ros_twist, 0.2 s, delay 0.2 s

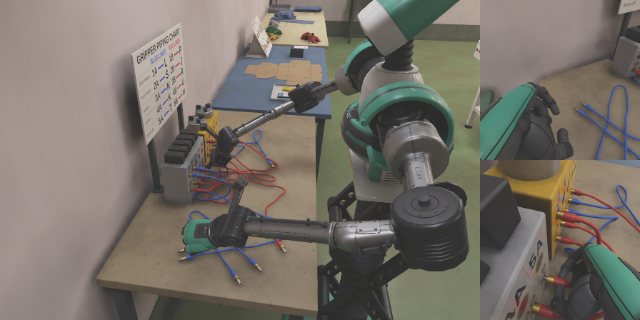R 573 -210 38, 48 16 -86, -7 -97 -22, 1, tips 17 34 106, 19 56 108, 6 45 62, -10 43 56, -22 42 51. L 433 322 180, -1 -50 -87, -100 3 -1, 13, tips 18 -27 106, 17 -67 108, 6 -43 74, -10 -40 66, -22 -39 59. Base. Camera 232 952 818, 16 -84 -53, -98 -18 0

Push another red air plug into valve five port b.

right_twist: {linear: {x: 0.021, y: 0.001, z: 0.007}, angular: {x: 0.00, y: -0.03, z: -0.05}}
right_gripper: {position: 0.000}
right_thumb: {thumb_x: 0.000, thumb_y: 0.000, thumb_z: 0.000}
right_index: {index_x: 0.000, index_y: 0.000, index_z: 0.000}
right_middle: {middle_x: 0.000, middle_y: 0.000, middle_z: 0.000}
right_ring: {ring_x: 0.000, ring_y: 0.000, ring_z: 0.000}
right_little: {little_x: 0.000, little_y: 0.000, little_z: 0.000}
left_twist: {linear: {x: 0.000, y: 0.000, z: 0.000}, angular: {x: 0.00, y: 0.00, z: 0.00}}
left_gripper: {position: 0.013}
left_thumb: {thumb_x: 0.000, thumb_y: 0.000, thumb_z: 0.000}
left_index: {index_x: 0.000, index_y: 0.000, index_z: 0.000}
left_middle: {middle_x: 0.000, middle_y: 0.000, middle_z: 0.000}
left_ring: {ring_x: 0.000, ring_y: 0.000, ring_z: 0.000}
left_little: {little_x: 0.000, little_y: 0.000, little_z: 0.000}
cmd_vel: {linear: {x: 0.000, y: 0.000}, angular: {z: 0.00}}
